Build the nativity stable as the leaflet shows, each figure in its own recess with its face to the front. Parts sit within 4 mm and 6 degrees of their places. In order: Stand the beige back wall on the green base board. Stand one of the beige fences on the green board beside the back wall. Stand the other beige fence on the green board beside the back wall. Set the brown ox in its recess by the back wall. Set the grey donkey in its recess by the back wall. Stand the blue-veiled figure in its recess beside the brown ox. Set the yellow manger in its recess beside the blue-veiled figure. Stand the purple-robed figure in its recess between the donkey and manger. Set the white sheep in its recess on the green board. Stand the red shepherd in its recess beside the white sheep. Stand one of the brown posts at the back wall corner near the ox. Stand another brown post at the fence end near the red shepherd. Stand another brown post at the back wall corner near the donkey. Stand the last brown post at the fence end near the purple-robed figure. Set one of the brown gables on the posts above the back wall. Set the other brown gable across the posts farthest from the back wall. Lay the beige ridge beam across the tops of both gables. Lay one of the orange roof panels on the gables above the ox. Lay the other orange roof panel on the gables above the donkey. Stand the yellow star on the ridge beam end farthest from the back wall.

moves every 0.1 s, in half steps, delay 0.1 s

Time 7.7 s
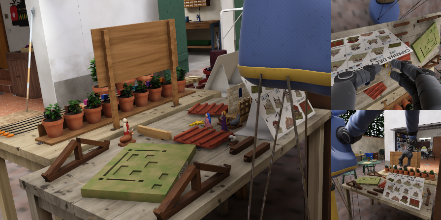C515 R607543651466592479419460456020t500478676i515521678m485521678e717411614

R414518499495530486500
R426520505497526488500
R436520504499524490500
R448516501499520492500
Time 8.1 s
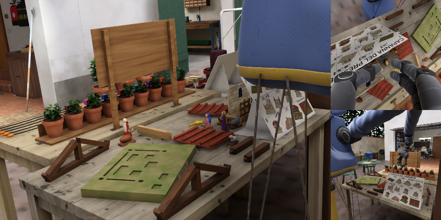C515 R591546652472594483409468475020t500478676i515521678m485521678e711428630

R468508500500512494500
R482504501500506496500
R488502501500506498500
R490502501500506498500
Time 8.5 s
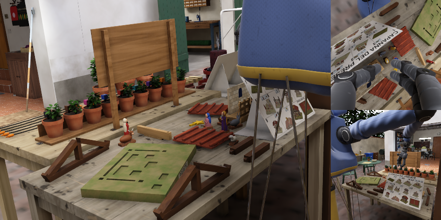C515 R583549654475596485405472485020t500478676i515521678m485521678e707445638

R490502501502504498500
R488504501502504498500
R488502503500504498500
R488502503500506498500
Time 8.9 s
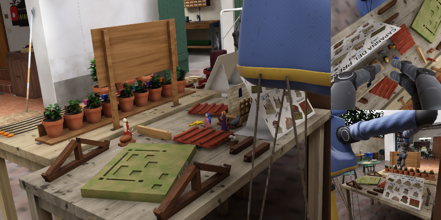C515 R581550654475596486404474488020t500478676i515521678m485521678e706454640

R492502501500506498500
R494504500500506498500
R492504501500506496500
R490502501e485564511
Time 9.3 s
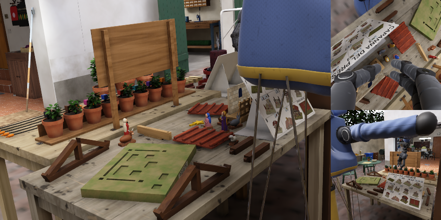C515 R579552656476596487404475492020t500478676i515521678m485521678e705464642

R488504501500504498500e485544509
R486500503502504498500e485530509
R486504499500504496500e483522511
R488500501500506498500e489496509
